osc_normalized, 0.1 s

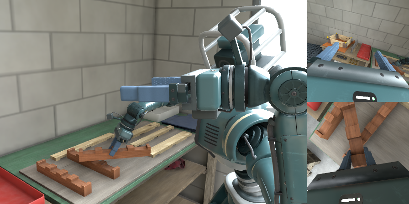R 470 -247 112, 49 9 -87, 18 -98 0, 36. L 372 440 546, 90 -43 -12, -44 -90 -5, 110. Base. Camera 399 865 637, -9 -96 -26, -100 8 4

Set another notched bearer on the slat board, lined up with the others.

[-0.001, -0.086, 0.003, 0.002, -0.002, -0.113, 0.60, 0.000, 0.000, 0.000, 0.000, 0.000, 0.000, -1.00, 0.000, 0.000, 0.000]
